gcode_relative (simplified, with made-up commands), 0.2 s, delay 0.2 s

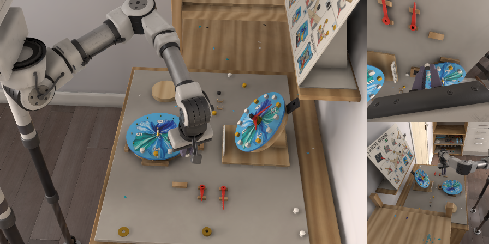R 649 -45 102, -10 29 -95, -93 -37 -1, 13. Base. Camera 659 -942 1089, -1 72 -70, 100 1 -1

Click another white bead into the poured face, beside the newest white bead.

G91 G1 X-40.3 Y20.9 Z-0.6 A0.3 B0.2 C4.7 S0.4
